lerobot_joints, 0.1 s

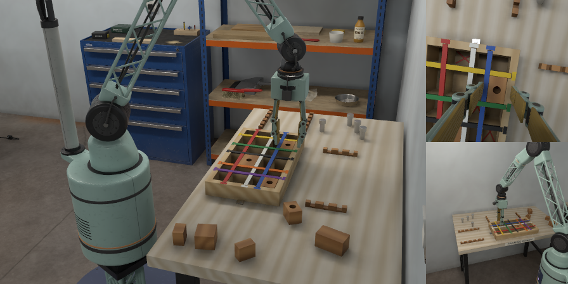R joints 41 26 119 0 35 -66, 506 -414 917, 0 0 -100, 43 -90 0, 69. Torso joints 21. Base. Camera -787 -1360 1682, 62 65 -44, 71 -71 -4
{"j1.pos": 41.0, "j2.pos": 25.8, "j3.pos": 119.1, "j4.pos": -0.1, "j5.pos": 35.1, "j6.pos": -66.4, "grip.pos": 39, "t1.pos": 21.0, "forward.pos": 0.0, "left.pos": 0.0, "turn_left.pos": 0.0}

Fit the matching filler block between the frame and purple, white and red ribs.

{"j1.pos": 41.0, "j2.pos": 25.5, "j3.pos": 119.0, "j4.pos": -0.1, "j5.pos": 35.6, "j6.pos": -66.4, "grip.pos": 39, "t1.pos": 21.0, "forward.pos": 0.0, "left.pos": 0.1, "turn_left.pos": 0.0}
